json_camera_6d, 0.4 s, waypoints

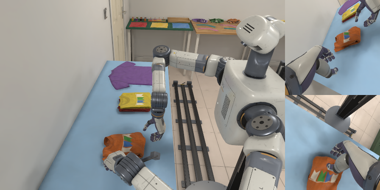R 34 190 1049, -62 56 54, 75 63 20, 37, tips 15 21 124, 21 73 125, 4 73 125, -13 74 121, -27 75 110. L -86 297 795, -7 76 64, 47 59 -65, 33, tips 14 -23 124, 21 -71 125, 4 -71 125, -13 -72 122, -28 -73 109. Base. Camera 816, 1 -84 -55
{"right": {"position": [0.034, 0.190, 1.049], "rotation": [0.229, -0.531, 0.816, 0.748, 0.632, 0.201], "gripper": 0.037, "thumb": [0.015, 0.021, 0.124], "index": [0.021, 0.073, 0.125], "middle": [0.004, 0.073, 0.125], "ring": [-0.013, 0.074, 0.121], "little": [-0.027, 0.075, 0.110]}, "left": {"position": [-0.086, 0.297, 0.795], "rotation": [0.879, -0.257, 0.403, 0.472, 0.595, -0.651], "gripper": 0.033, "thumb": [0.014, -0.023, 0.124], "index": [0.021, -0.071, 0.125], "middle": [0.004, -0.071, 0.125], "ring": [-0.013, -0.072, 0.122], "little": [-0.028, -0.073, 0.109]}, "base": [0.000, 0.000, 0.000]}

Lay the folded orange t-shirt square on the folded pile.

{"right": {"position": [0.031, 0.155, 1.058], "rotation": [0.607, -0.434, 0.666, 0.694, 0.697, -0.178], "gripper": 0.039, "thumb": [0.015, 0.020, 0.124], "index": [0.021, 0.074, 0.125], "middle": [0.004, 0.074, 0.125], "ring": [-0.013, 0.074, 0.121], "little": [-0.027, 0.076, 0.110]}, "left": {"position": [-0.086, 0.297, 0.795], "rotation": [0.878, -0.257, 0.403, 0.472, 0.594, -0.651], "gripper": 0.033, "thumb": [0.015, -0.024, 0.124], "index": [0.021, -0.071, 0.125], "middle": [0.004, -0.071, 0.125], "ring": [-0.013, -0.072, 0.122], "little": [-0.028, -0.074, 0.109]}, "base": [0.000, 0.000, 0.000]}
